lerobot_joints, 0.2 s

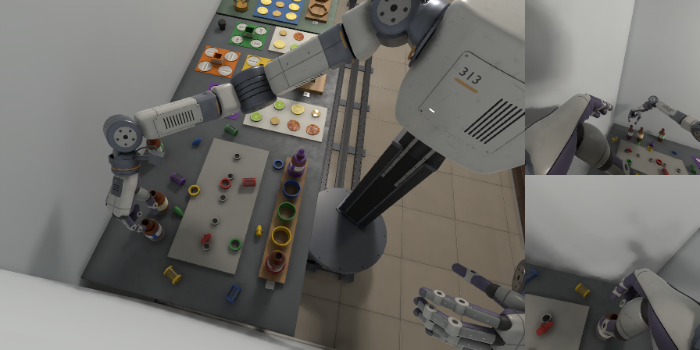R joints 42 34 -5 54 63 -75 -27, 659 -409 159, -8 32 -94, 96 27 1, 19, tips 15 23 125, 15 71 126, 7 43 74, -10 41 66, -22 40 59. L joints 15 24 8 131 85 -75 24, 425 113 413, -9 -85 -52, -85 34 -41, 96, tips 15 11 123, 21 -104 125, 4 -104 125, -13 -105 122, -28 -103 103. Torso joints 852. Base. Camera 662 -72 860, -37 -27 -89, -67 74 5
{"right_j1.pos": 41.9, "right_j2.pos": 34.3, "right_j3.pos": -4.8, "right_j4.pos": 54.1, "right_j5.pos": 63.0, "right_j6.pos": -74.6, "right_j7.pos": -27.5, "right_grip.pos": 19, "right_thumb_x.pos": 14.9, "right_thumb_y.pos": 23.2, "right_thumb_z.pos": 124.6, "right_index_x.pos": 14.5, "right_index_y.pos": 70.7, "right_index_z.pos": 125.8, "right_middle_x.pos": 6.6, "right_middle_y.pos": 43.0, "right_middle_z.pos": 73.6, "right_ring_x.pos": -9.8, "right_ring_y.pos": 40.6, "right_ring_z.pos": 66.0, "right_little_x.pos": -21.8, "right_little_y.pos": 39.6, "right_little_z.pos": 59.2, "left_j1.pos": 14.8, "left_j2.pos": 24.4, "left_j3.pos": 8.2, "left_j4.pos": 131.4, "left_j5.pos": 85.3, "left_j6.pos": -74.7, "left_j7.pos": 23.8, "left_grip.pos": 100, "left_thumb_x.pos": 15.1, "left_thumb_y.pos": 10.9, "left_thumb_z.pos": 123.4, "left_index_x.pos": 21.1, "left_index_y.pos": -103.7, "left_index_z.pos": 124.9, "left_middle_x.pos": 4.0, "left_middle_y.pos": -104.4, "left_middle_z.pos": 125.3, "left_ring_x.pos": -12.5, "left_ring_y.pos": -104.9, "left_ring_z.pos": 121.6, "left_little_x.pos": -28.2, "left_little_y.pos": -103.2, "left_little_z.pos": 102.9, "t1.pos": 851.8, "forward.pos": 0.0, "left.pos": 0.0, "turn_left.pos": 0.0}

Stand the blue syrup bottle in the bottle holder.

{"right_j1.pos": 47.4, "right_j2.pos": 33.6, "right_j3.pos": -5.3, "right_j4.pos": 42.4, "right_j5.pos": 63.0, "right_j6.pos": -72.7, "right_j7.pos": -33.2, "right_grip.pos": 20, "right_thumb_x.pos": 14.8, "right_thumb_y.pos": 23.2, "right_thumb_z.pos": 124.2, "right_index_x.pos": 14.5, "right_index_y.pos": 70.6, "right_index_z.pos": 125.8, "right_middle_x.pos": 6.5, "right_middle_y.pos": 43.2, "right_middle_z.pos": 73.6, "right_ring_x.pos": -9.8, "right_ring_y.pos": 40.6, "right_ring_z.pos": 66.2, "right_little_x.pos": -21.4, "right_little_y.pos": 39.5, "right_little_z.pos": 58.5, "left_j1.pos": 14.7, "left_j2.pos": 24.4, "left_j3.pos": 8.3, "left_j4.pos": 131.4, "left_j5.pos": 85.5, "left_j6.pos": -74.7, "left_j7.pos": 23.8, "left_grip.pos": 100, "left_thumb_x.pos": 15.1, "left_thumb_y.pos": 11.3, "left_thumb_z.pos": 123.5, "left_index_x.pos": 21.1, "left_index_y.pos": -103.4, "left_index_z.pos": 124.5, "left_middle_x.pos": 3.9, "left_middle_y.pos": -104.6, "left_middle_z.pos": 125.3, "left_ring_x.pos": -12.6, "left_ring_y.pos": -104.9, "left_ring_z.pos": 121.5, "left_little_x.pos": -28.2, "left_little_y.pos": -103.3, "left_little_z.pos": 103.2, "t1.pos": 851.8, "forward.pos": 0.0, "left.pos": 0.0, "turn_left.pos": 0.0}
